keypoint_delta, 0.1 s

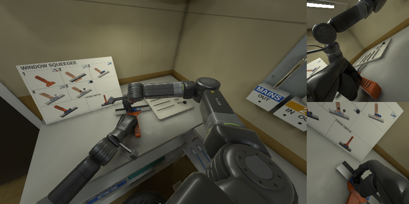R -119 466 441, 0 100 0, -48 0 88, 15, tips 10 32 123, 26 59 125, 10 65 126, -10 41 58, -21 40 53. L -59 469 335, 22 78 58, -27 62 -74, 0, tips 21 -44 80, 17 -48 125, 6 -44 74, -10 -40 66, -22 -39 60. Base. Head -39 36. Camera 1301, 5 67 74, 100 -8 0

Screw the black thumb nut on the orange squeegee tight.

R499500501488500510517500489t514538480i494482492m495476488r500501498l500501498 L499513503498504494498505495t501501500i502512495m500500501r500500500l500500500 B500500500
